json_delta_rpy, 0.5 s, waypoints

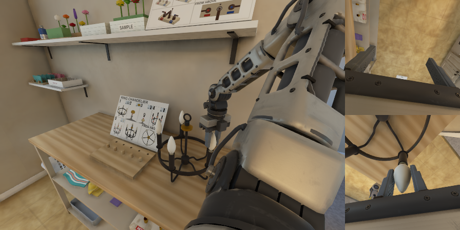R 160 -566 1058, 1 1 -100, -60 -80 -1, 33. L 398 66 1327, 0 0 -100, 0 100 0, 110. Base. Head -62 24. Camera 83 -82 1387, 43 -81 -41, -88 -47 0

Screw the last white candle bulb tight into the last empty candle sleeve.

{"right": {"position": {"x": -0.2, "y": -0.2, "z": -0.3}, "rotation": {"roll": 0.3, "pitch": 0.6, "yaw": -63.2}, "grip": 0.28}, "left": {"position": {"x": 0.0, "y": 0.1, "z": 0.0}}, "base": {"forward": 0.2, "left": 0.0, "turn_left": 0.0}}
